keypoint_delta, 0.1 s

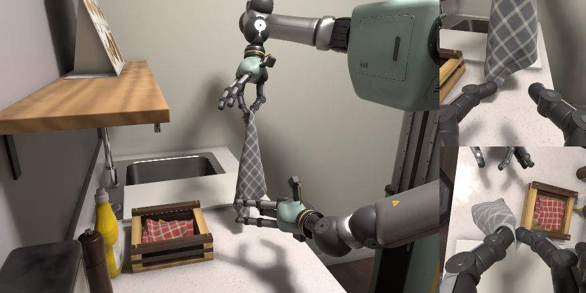R 81 201 871, -11 89 -44, -84 -32 -44, 0, tips 0 -7 146, 23 78 145, 0 9 148, -23 78 145. L 133 414 726, -34 21 92, 94 1 35, 33, tips 0 26 145, 23 -101 131, 0 -24 146, -23 -101 131. Base. Camera 1465, 0 33 94, 100 1 0

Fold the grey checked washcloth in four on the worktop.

R500500500t500530480i500500500m500456467r500500500 L500500500504500501496500498t500500500i500497497m500500500r500499499
